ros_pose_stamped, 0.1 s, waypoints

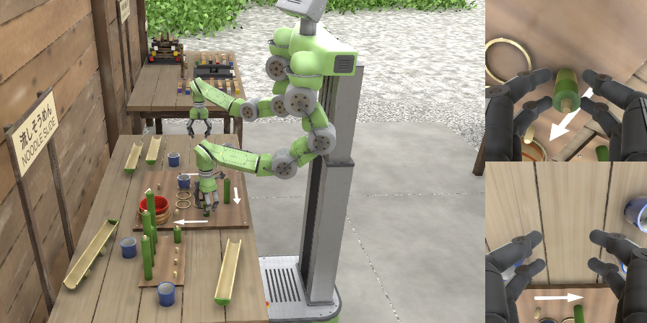R 440 -451 131, 0 0 -100, -100 0 0, 51, tips 19 -33 147, 18 34 146, -18 34 146, -18 -34 147. L 413 111 60, 0 0 -100, -50 87 0, 31, tips 18 23 147, 18 -23 147, -18 -23 147, -18 23 146. Base. Camera 422 1646 1086, -9 -88 -47, -100 8 3
right_pose: {position: {x: 0.4403, y: -0.4509, z: 0.1311}, orientation: {x: -0.705, y: 0.709, z: 0.000, w: 0.000}}
right_gripper: {position: 0.0511}
right_thumb: {thumb_x: 0.0187, thumb_y: -0.0334, thumb_z: 0.1466}
right_index: {index_x: 0.0184, index_y: 0.0338, index_z: 0.1462}
right_middle: {middle_x: -0.0184, middle_y: 0.0339, middle_z: 0.1463}
right_ring: {ring_x: -0.0184, ring_y: -0.0339, ring_z: 0.1465}
left_pose: {position: {x: 0.4129, y: 0.1106, z: 0.0599}, orientation: {x: -0.259, y: 0.966, z: 0.000, w: 0.000}}
left_gripper: {position: 0.0306}
left_thumb: {thumb_x: 0.0183, thumb_y: 0.0233, thumb_z: 0.1469}
left_index: {index_x: 0.0184, index_y: -0.0234, index_z: 0.1467}
left_middle: {middle_x: -0.0184, middle_y: -0.0232, middle_z: 0.1466}
left_ring: {ring_x: -0.0184, ring_y: 0.0233, ring_z: 0.1464}
base: {forward: 0.0000, left: 0.0000, turn_left: 0.000}

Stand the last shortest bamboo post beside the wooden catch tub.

right_pose: {position: {x: 0.4403, y: -0.4512, z: 0.1310}, orientation: {x: -0.701, y: 0.713, z: 0.002, w: -0.001}}
right_gripper: {position: 0.0515}
right_index: {index_x: 0.0184, index_y: 0.0345, index_z: 0.1463}
right_middle: {middle_x: -0.0184, middle_y: 0.0336, middle_z: 0.1463}
right_ring: {ring_x: -0.0184, ring_y: -0.0342, ring_z: 0.1466}
left_pose: {position: {x: 0.4130, y: 0.1105, z: 0.0874}, orientation: {x: -0.259, y: 0.966, z: 0.001, w: -0.001}}
left_gripper: {position: 0.0346}
left_thumb: {thumb_x: 0.0183, thumb_y: 0.0253, thumb_z: 0.1469}
left_index: {index_x: 0.0184, index_y: -0.0254, index_z: 0.1467}
left_middle: {middle_x: -0.0184, middle_y: -0.0252, middle_z: 0.1466}
left_ring: {ring_x: -0.0184, ring_y: 0.0253, ring_z: 0.1464}
base: {forward: -0.0003, left: -0.0002, turn_left: 0.000}
